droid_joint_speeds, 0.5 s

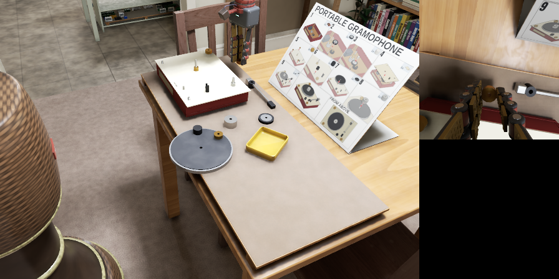R joints -11 66 12 38 1 64 -2, 840 167 104, -1 1 -100, 23 -97 -1, 23. Torso joints 254. Base. Camera 294 -766 658, 32 69 -65, 91 -42 0

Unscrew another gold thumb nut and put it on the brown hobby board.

[0.00, 0.18, -0.02, -0.11, -0.01, -0.04, 0.12, 0.86, 0.000, 0.000, 0.000, 0.000]
